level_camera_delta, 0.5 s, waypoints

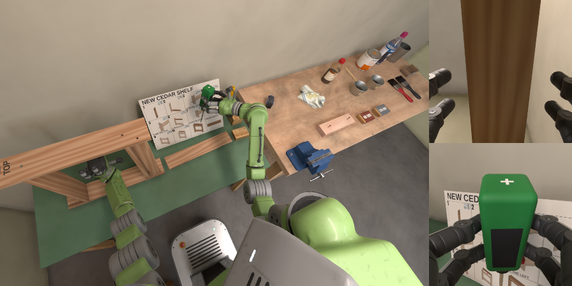R 47 717 563, -77 37 52, 61 20 77, 34, tips 19 -21 144, 18 30 147, -18 28 147, -18 -22 144. L -373 671 252, 1 -100 1, -42 0 91, 105, tips 18 60 147, 18 -60 147, -18 -60 147, -18 60 147. Base. Camera 1035, 10 90 43, 99 -11 0

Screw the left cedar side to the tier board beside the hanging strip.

R685556508521513489485t500538477i500441459m500442460r500550466 L500500500500500500499t500500500i500500500m500500500r500500500 B500500500
